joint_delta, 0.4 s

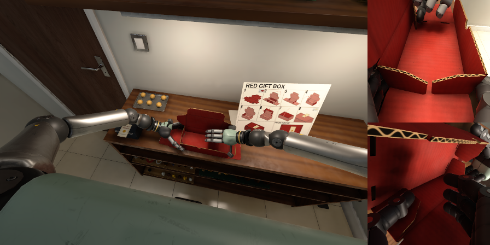R joints 65 50 -106 100 -11 11 24, 508 -60 54, 19 79 -58, -37 60 71, 39, tips 0 -29 145, 23 28 147, 0 28 146, -23 28 146. L joints 48 48 -84 84 -28 34 121, 492 84 32, 2 -90 -43, -100 -1 -1, 118, tips 0 72 146, 23 -68 147, 0 -63 147, -23 -63 147. Torso joints 841. Base. Head 11 55. Camera 125 14 707, 56 11 -82, 19 -98 0

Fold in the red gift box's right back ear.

R524553470499487582496499t500501500i500500500m500500500r500500500 L501499500499498500503485t500489504i500500500m500509501r500513502 B500500500 E499499
